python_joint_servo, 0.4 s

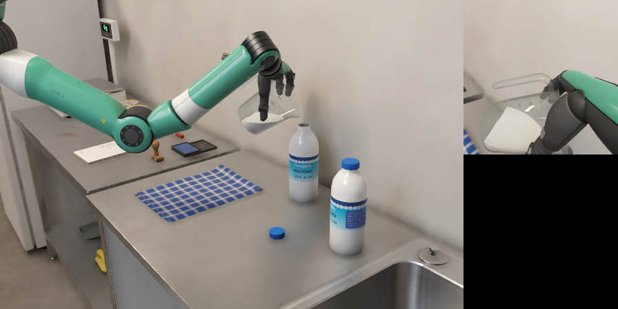R joints 38 52 75 52 -98 -39, 753 -276 1198, 19 28 -94, 87 40 29, 111, tips 20 -9 153, 30 120 154, 6 124 154. Camera -92 -1353 1587, 50 78 -37, 83 -56 -5
arm.servo_j([0.658, 0.906, 1.307, 0.904, -1.714, -0.674])
arm.gripper.move(0.111)
arm.move_thumb(0.020, -0.009, 0.153)
arm.move_index(0.030, 0.120, 0.154)
arm.move_middle(0.006, 0.124, 0.154)

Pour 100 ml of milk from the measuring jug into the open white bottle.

arm.servo_j([0.658, 0.913, 1.297, 0.901, -1.710, -0.675])
arm.gripper.move(0.095)
arm.move_thumb(0.020, 0.025, 0.157)
arm.move_index(0.030, 0.100, 0.156)
arm.move_middle(0.006, 0.107, 0.154)
